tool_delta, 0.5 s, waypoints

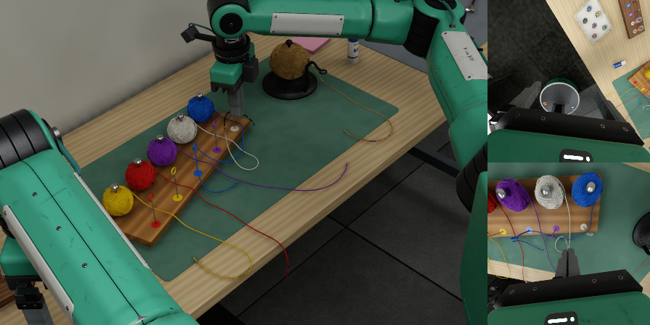R -59 851 1133, 1 100 -1, 35 1 94, 1. L -247 653 534, 0 100 0, 1 0 100, 110. Camera 1763, -4 66 75, 100 5 0

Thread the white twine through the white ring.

R532508498499501502502 L500500500500500500500
